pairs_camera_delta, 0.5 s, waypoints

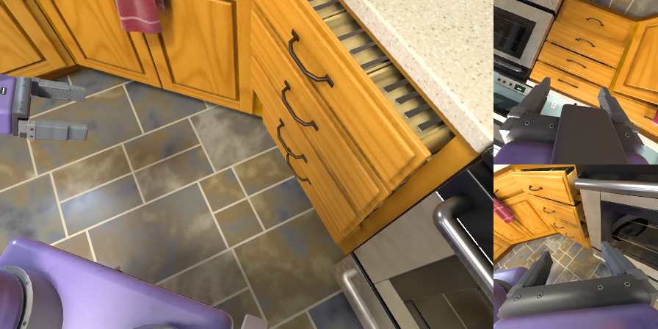R 157 283 374, 22 -52 83, 94 33 -4, 94. L -294 -92 601, 86 4 51, -32 -73 61, 94. Camera 699, 0 -43 -90

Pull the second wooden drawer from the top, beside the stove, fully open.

R: position x=+0 y=+0 z=+0 | L: position x=+67 y=-9 z=+31 rotation rx=+9.4 ry=+4.5 rz=+14.8 grip=-16
